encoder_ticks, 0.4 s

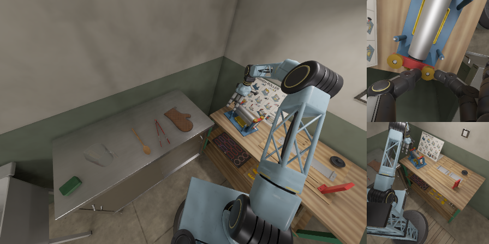R joints 14 54 25 69 -22 61 -138, 907 14 1054, 0 0 -100, -87 49 0, 23, tips 0 -24 176, 30 114 166, 0 22 177, -30 118 162. Torso joints 624. Base. Head 17 52. Camera 27 247 1770, 59 17 -79, 29 -96 1
2202,2668,2331,2835,1793,2738,483,23,0,-24,176,30,114,166,0,22,177,-30,118,162,624,0,0,2048,2236,2636

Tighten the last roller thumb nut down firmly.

2148,2654,2229,2831,1891,2726,915,8,0,-16,173,30,103,173,0,10,173,-30,105,171,624,0,0,2048,2235,2635
